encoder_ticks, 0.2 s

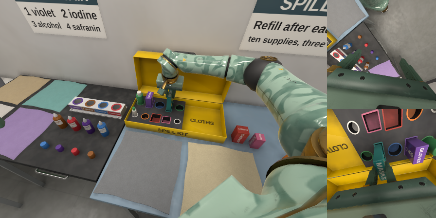R joints 79 48 -83 83 -144 97 -130, 561 -351 111, 18 -17 -97, 68 73 0, 21. L joints 108 43 -87 95 145 -126 98, 485 226 319, 0 0 -100, 0 100 0, 110. Torso joints 381. Base. Head -31 46. Camera 120 -42 569, 59 -36 -72, -52 -85 0
2942,2599,1108,2997,410,3152,571,21,3276,2540,1059,3131,3698,616,3159,110,381,0,0,2048,1690,2570

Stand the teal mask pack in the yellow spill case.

2941,2597,1108,2991,411,3149,569,15,3276,2540,1059,3131,3698,616,3159,110,381,0,0,2048,1691,2570
